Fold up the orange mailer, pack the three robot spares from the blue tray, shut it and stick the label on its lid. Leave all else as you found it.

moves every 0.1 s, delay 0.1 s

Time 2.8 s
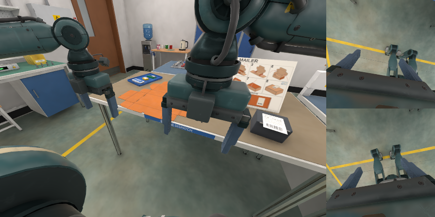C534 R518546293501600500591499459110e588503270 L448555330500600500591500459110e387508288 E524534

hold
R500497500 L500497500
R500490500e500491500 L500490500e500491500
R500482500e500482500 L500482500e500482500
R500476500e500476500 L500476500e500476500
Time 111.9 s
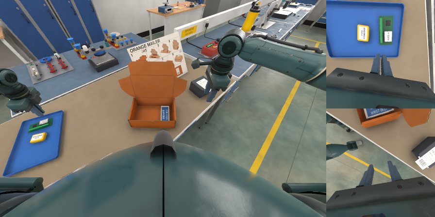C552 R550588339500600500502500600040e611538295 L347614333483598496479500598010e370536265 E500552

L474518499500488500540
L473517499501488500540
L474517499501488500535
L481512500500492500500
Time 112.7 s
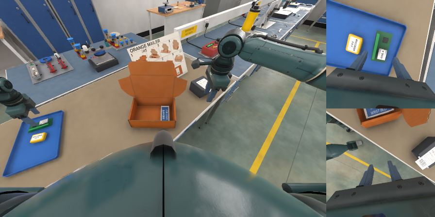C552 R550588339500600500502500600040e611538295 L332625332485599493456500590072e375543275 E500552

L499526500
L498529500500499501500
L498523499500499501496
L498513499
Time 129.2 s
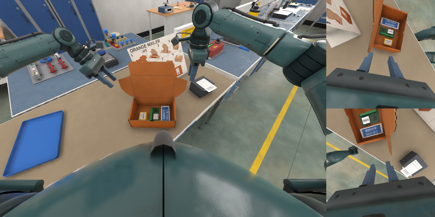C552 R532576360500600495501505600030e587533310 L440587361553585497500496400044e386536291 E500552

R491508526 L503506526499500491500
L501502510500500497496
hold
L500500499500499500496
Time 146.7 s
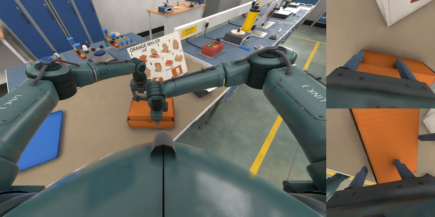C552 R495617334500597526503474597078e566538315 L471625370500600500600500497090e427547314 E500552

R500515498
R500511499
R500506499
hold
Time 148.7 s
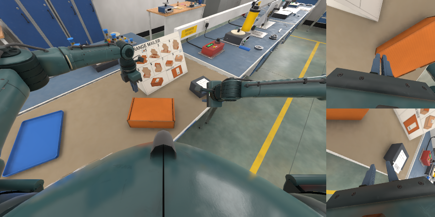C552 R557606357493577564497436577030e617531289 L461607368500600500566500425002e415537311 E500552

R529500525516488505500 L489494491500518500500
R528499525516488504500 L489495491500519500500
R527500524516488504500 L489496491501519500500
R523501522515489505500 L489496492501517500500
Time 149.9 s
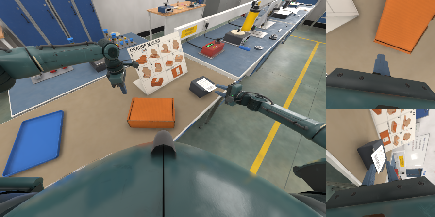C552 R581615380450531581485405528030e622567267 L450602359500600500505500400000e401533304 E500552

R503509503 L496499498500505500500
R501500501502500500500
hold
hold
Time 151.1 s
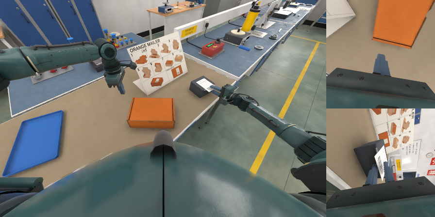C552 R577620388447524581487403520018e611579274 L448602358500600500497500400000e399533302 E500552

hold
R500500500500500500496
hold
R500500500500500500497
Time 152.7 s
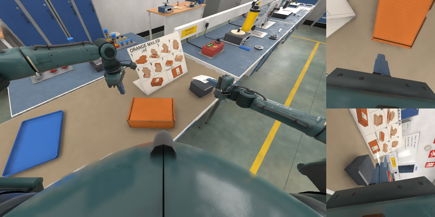C552 R561596376460525588490403523000e623563268 L448602358500600500497500400000e399533302 E500552

R467498456499509500500
R465499459500509499500
R459500466500509499500
R454501476500509500500
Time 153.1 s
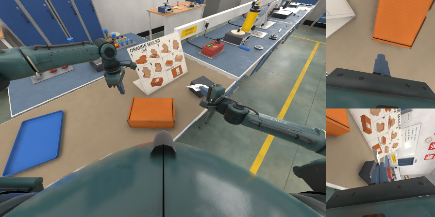C552 R546595358471526592493403525000e623566265 L448602358500600500497500400000e399533303 E500552

R449502485499509500500
R446502492499509500500
R446502495499509500500
R446502496499509500500
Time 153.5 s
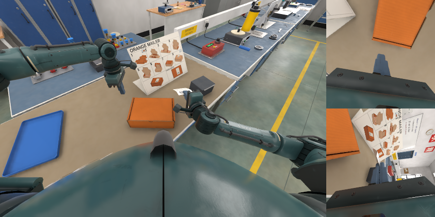C552 R525595353483527595496404526000e608582275 L448602358500600500497500400000e399533302 E500552

R446502495499509499500
R445501495499509499500
R445501495499509500500
R449501496500508500500
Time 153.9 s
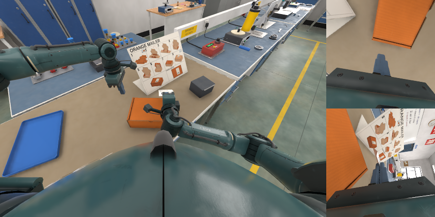C552 R502596351497528596499404528000e580594283 L448602358500600500497500400000e399533302 E500552

R467501497500505500500
hold
L501500500
R501500500
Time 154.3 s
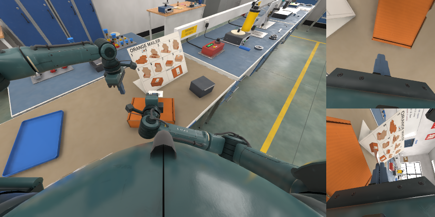C552 R491596350503528596501404528000e561597285 L448602358500600500497500400000e399533302 E500552

R500501499 L503501500
R500511492 L519503500
R500522485 L537506501
R500527480e503507487 L547508501e532502519
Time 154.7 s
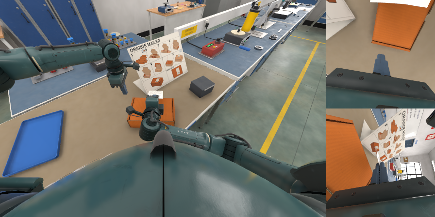C552 R491599348502528596501404528000e562597284 L453603358500600500497500400000e401534304 E500552

R500527479500501500500e503507488 L548508501
R500525482 L548508500
R500524486 L547510499
R499520491 L544515499
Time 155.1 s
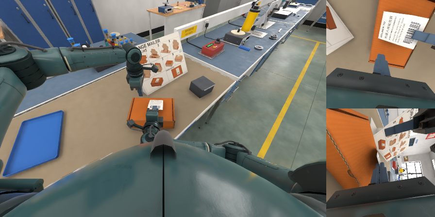C552 R491610340503528596501404528000e563601278 L473606358500600500497500400000e414535311 E500552

R499517494 L539522497499500500500
R499510497 L530526496
L521525497e520511503
L511522498
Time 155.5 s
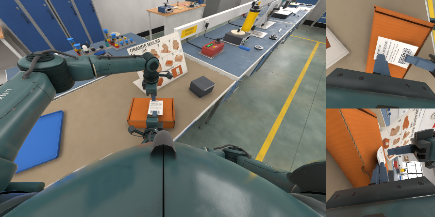C552 R490616337503528596501404528000e563602275 L488615357500600499497499400000e428541315 E500552

R500499500500500500512 L505517499
L501510500
R500500500
hold
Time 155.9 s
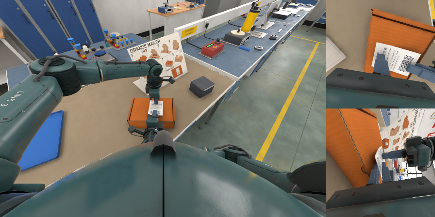C552 R490616338503527596501404527012e563602276 L490620357500600499497499400000e432544315 E500552

R500500497
R501495487
R506492477
R524493479
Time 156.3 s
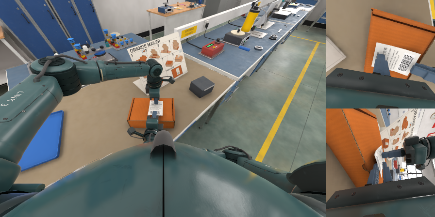C552 R491614334503528596501404527012e563603275 L490620357499600499497499400000e432544315 E500552

R543496489e543496493
R551501503e551490497
R546507511
R528513513 L500504500
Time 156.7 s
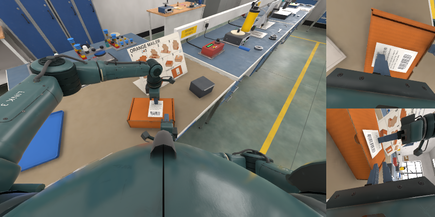C552 R507613331503528596501404528012e578602272 L490620357499600500497500400000e432544315 E500552

R511517510 L500503499
R501513505 L500503489
L500504477
L499504471
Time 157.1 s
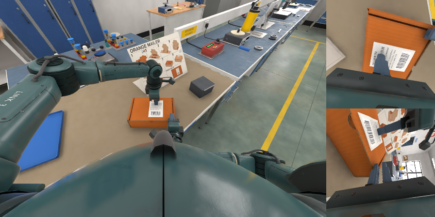C552 R512617334503526596502404526010e585600271 L490620354500600500497500400000e431544315 E500552

L498503471
L498503470
L499503471e490496498
L499503471
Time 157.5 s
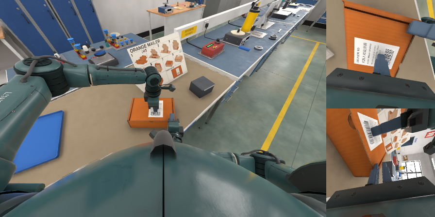C552 R512617333503526597502403526010e585600271 L490621343500600501497501400000e424543314 E500552

R501505502498500499505 L498500473499500501510
R504488500 L495483483499500500506
R510471497498500499519 L489466496500500500516
R525464494e525486502 L475464504
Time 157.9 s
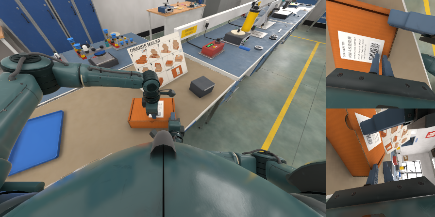C552 R513613333503527596501404527019e585599270 L488616334500600500497500400005e420541313 E500552

R540472490500500500526e540480495 L461475504500501500525
R548479490e548476488 L453482505
R545482490e545475485 L452484506500500500523
R528489494 L452485506
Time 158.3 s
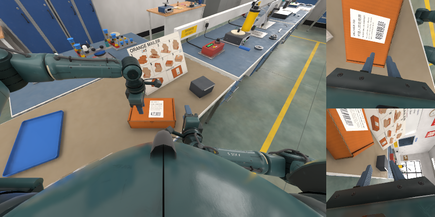C552 R529602329503528596501404528050e600592268 L472606335500600500497500400038e407534307 E500552

R511496498 L455487505
L470492503
hold
hold
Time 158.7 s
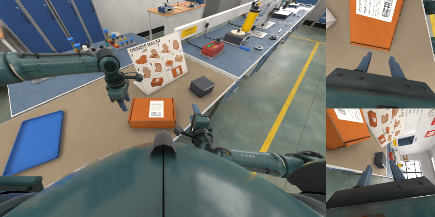C552 R535600328503528596501404528050e608587266 L457601337500600500497500400050e394532299 E500552

hold
hold
hold
hold
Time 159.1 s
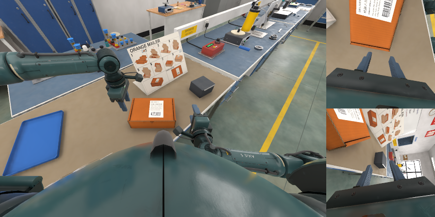C552 R534600328503528596501404528050e607588266 L457601337500600500497500400050e394532299 E500552

hold
hold
hold
hold
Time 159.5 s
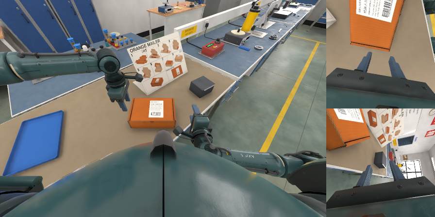C552 R534600328503528596501404528050e607588266 L457601337500600500497500400050e394532299 E500552

hold
hold
hold
hold
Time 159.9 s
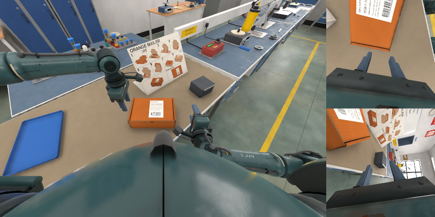C552 R534600328503528596501404528050e607588266 L457601337500600500497500400050e394532299 E500552

done
